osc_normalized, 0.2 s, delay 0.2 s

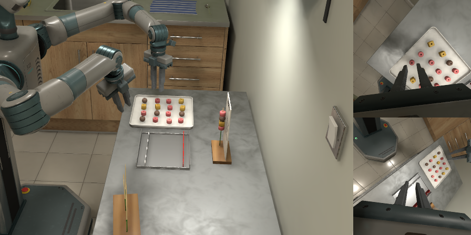R 502 -182 213, 11 44 -89, 67 63 39, 24. L 601 223 81, 0 0 -100, 80 -60 0, 32. Base. Camera 695 -1573 1005, 0 86 -51, 100 2 3

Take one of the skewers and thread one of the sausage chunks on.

[-0.018, -0.217, -0.079, 0.197, 0.027, -0.324, 0.62, 0.000, -0.003, -0.019, 0.000, 0.000, 0.000, 0.51, 0.000, 0.000, 0.000]
